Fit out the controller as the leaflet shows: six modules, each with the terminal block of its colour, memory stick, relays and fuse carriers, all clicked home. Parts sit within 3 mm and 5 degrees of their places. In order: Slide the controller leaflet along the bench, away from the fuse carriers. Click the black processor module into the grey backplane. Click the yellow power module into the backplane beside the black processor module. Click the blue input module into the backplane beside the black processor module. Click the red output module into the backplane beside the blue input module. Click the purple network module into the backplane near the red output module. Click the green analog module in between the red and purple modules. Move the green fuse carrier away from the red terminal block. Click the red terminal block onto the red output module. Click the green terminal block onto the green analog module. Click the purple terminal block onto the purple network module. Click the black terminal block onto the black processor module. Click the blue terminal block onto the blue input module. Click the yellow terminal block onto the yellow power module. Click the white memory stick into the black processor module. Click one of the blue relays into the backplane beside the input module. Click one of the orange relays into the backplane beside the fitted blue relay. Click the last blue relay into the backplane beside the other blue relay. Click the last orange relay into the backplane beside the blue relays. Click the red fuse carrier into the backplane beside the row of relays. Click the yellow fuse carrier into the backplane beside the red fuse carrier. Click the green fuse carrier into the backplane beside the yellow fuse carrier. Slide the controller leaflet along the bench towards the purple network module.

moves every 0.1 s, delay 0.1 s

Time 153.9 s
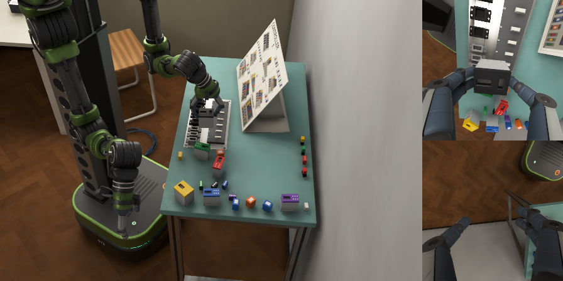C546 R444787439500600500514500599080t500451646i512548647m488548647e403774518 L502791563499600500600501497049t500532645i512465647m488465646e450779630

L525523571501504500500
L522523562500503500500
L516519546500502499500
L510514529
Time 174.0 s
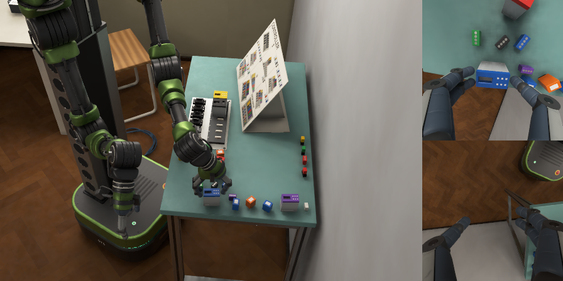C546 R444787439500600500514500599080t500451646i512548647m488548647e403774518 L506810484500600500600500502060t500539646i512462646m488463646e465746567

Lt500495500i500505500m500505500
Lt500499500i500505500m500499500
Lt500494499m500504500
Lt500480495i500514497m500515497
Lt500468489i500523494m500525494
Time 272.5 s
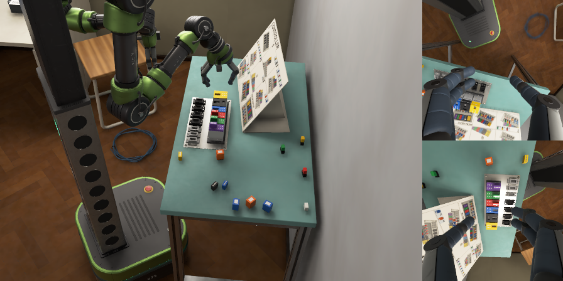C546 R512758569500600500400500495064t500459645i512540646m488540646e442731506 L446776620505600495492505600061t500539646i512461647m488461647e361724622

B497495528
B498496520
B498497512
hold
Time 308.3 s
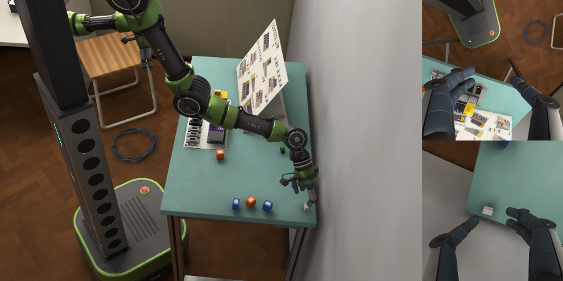C546 R585809477514599501464504593047t500467645i512531647m488531647e490725510 L441776620505600495485505599061t500539646i512461647m488461647e355724614

R501501495499502499500
hold
hold
hold
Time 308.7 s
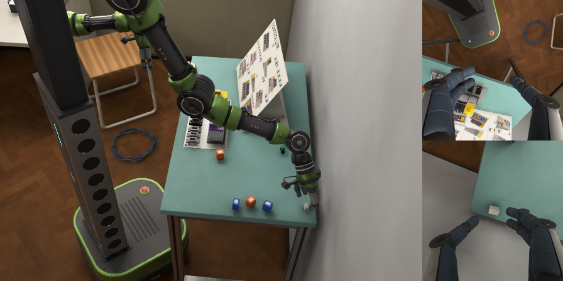C546 R586810475515599500466505594047t500467645i512531647m488531647e493724509 L441776620505600495485505599061t500539646i512461647m488461647e355724614

hold
hold
R499499501
hold
hold
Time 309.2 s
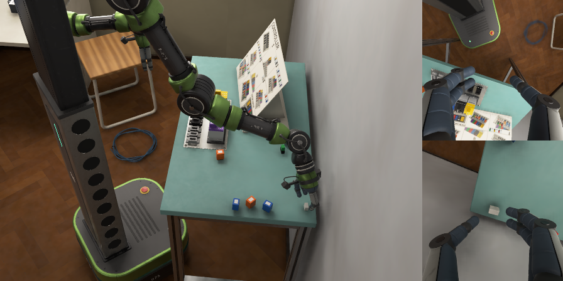C546 R586810475515599500466505594047t500467645i512531647m488531647e493723509 L441776620505600496485505599061t500539646i512461647m488461647e355724614

R499499501
hold
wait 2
R498505500t500504500i500496500m500495500
R498512500t500505500i500495500
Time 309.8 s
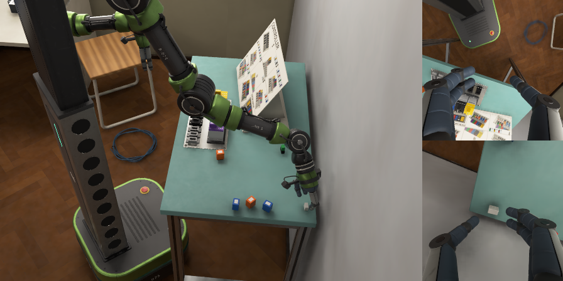C546 R586810476515599500466505594047t500468645i512531647m488531647e493723509 L441776620505600495485505599061t500539646i512461647m488461647e355724614

R498519500t500505500i500495500m500494500
R498522500t500505500i500495500m500495500
R499519500t500503499i500498499m500497499
R499514500t500511497i500491498m500491498
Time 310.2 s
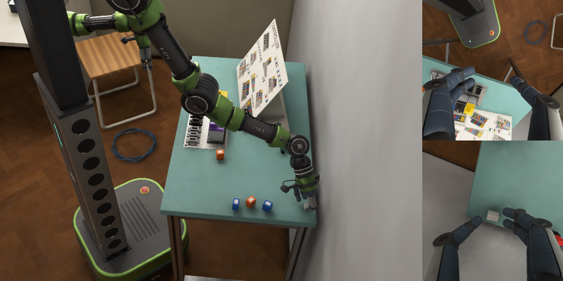C546 R586816476515599500466505594034t500474645i512525647m488525647e496722508 L441776620505600495485505599061t500539646i512461647m488461647e355724614

R499507500t500504499i500497499m500497499
Rt500509497i500493498m500492498
R498500500t500496502i500502501m500503501
hold
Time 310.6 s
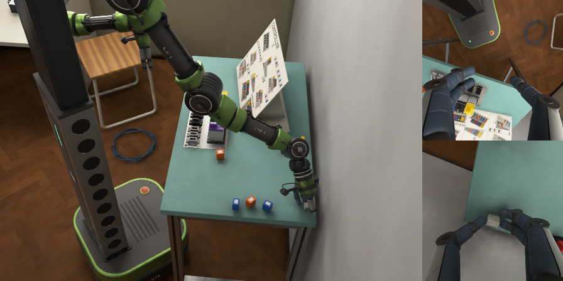C546 R586819476515599500466505594020t500482643i512519645m488518645e499720508 L441776620505600496485505599061t500539646i512461647m488461647e355724614

Ri500504502
hold
Rt500515499m500486497
Rt500517498m500485496
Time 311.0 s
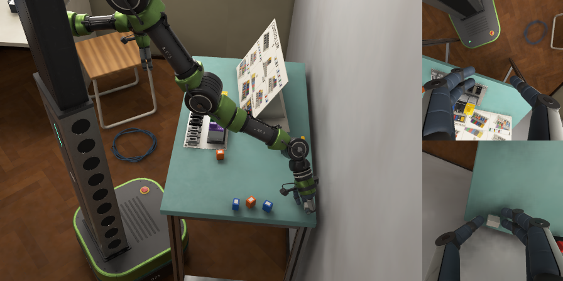C546 R586819476515599500466505594029t500477646i512523647m488522646e499720508 L441776620505600495485505599061t500539646i512461647m488461647e355724614

Rt500517497m500485496
Rt500519494m500484495
Rt500519493m500483493
Rm500481493
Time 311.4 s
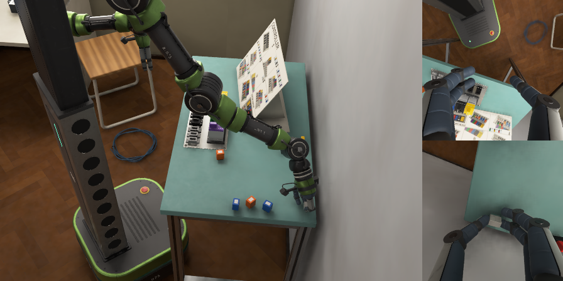C546 R586819476515599500466505594016t500488646i512523647m488519647e499720508 L441776620505600496485505599061t500539646i512461647m488461647e355724614

Rt500515494m500479492
hold
hold
hold
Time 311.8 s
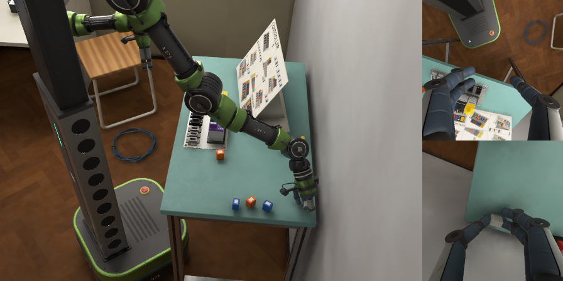C546 R586819476515599500466505594016t500489646i512523647m488520647e499720508 L441776620505600495485505599061t500539646i512461647m488461647e355724614

R498497500
R497492502501502500500
R492485512501509500500
R486478524501518500500
R477476541500530499500
